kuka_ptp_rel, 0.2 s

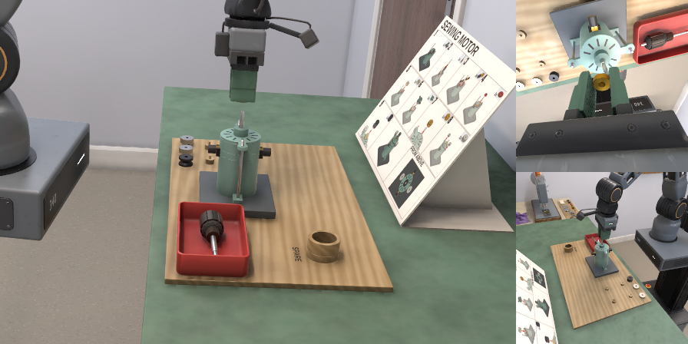R joints -20 13 112 -11 57 18, 444 105 991, 2 -16 -99, 13 -98 16, 21. Torso joints 482. Base. Camera 505 -1205 1409, -2 92 -39, 99 5 8

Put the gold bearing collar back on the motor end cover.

PTP_REL {A1 0.88, A2 0.44, A3 0.30, A4 -0.13, A5 -0.89, A6 -0.66}
GRIP(14.1)
